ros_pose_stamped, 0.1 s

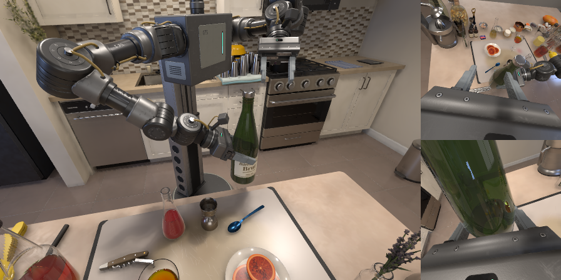R 488 -353 165, 69 55 -46, 62 -78 0, 81. L 522 -269 382, 31 -70 -64, -91 -41 0, 62. Camera 677 -819 535, -49 68 -55, 83 56 -3
right_pose: {position: {x: 0.4876, y: -0.3529, z: 0.1651}, orientation: {x: -0.808, y: -0.280, z: -0.489, w: 0.171}}
right_gripper: {position: 0.0805}
left_pose: {position: {x: 0.5217, y: -0.2689, z: 0.3815}, orientation: {x: 0.761, y: -0.493, z: 0.354, w: 0.229}}
left_gripper: {position: 0.0620}

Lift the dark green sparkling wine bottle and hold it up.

right_pose: {position: {x: 0.5225, y: -0.3241, z: 0.1577}, orientation: {x: -0.806, y: -0.287, z: -0.487, w: 0.175}}
right_gripper: {position: 0.0706}
left_pose: {position: {x: 0.5215, y: -0.2699, z: 0.3802}, orientation: {x: 0.760, y: -0.493, z: 0.355, w: 0.229}}
